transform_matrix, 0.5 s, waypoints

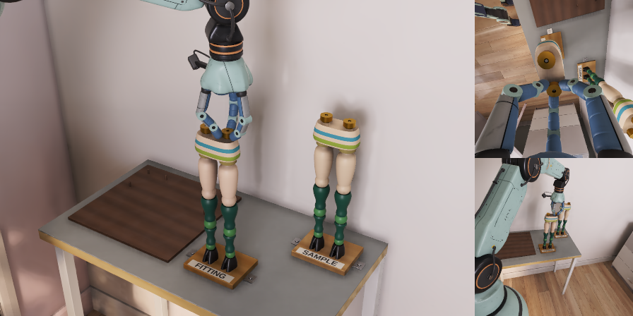R 470 -354 1080, 0 0 -100, 83 -56 0, 18, tips 0 -17 146, 14 9 146, -15 8 146. Camera -302 -1070 1620, 65 58 -50, 66 -75 -1
matrix: 0.561 0.828 -0.004 0.470 0.828 -0.561 -0.002 -0.354 -0.004 -0.002 -1.000 1.080; gripper: 0.018; thumb: 0.000 -0.017 0.146; index: 0.014 0.009 0.146; middle: -0.015 0.008 0.146

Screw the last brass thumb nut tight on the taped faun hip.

matrix: 0.992 -0.128 -0.006 0.470 -0.128 -0.992 0.004 -0.353 -0.006 -0.003 -1.000 1.081; gripper: 0.003; thumb: 0.000 -0.004 0.139; index: -0.002 -0.001 0.136; middle: 0.002 -0.001 0.136
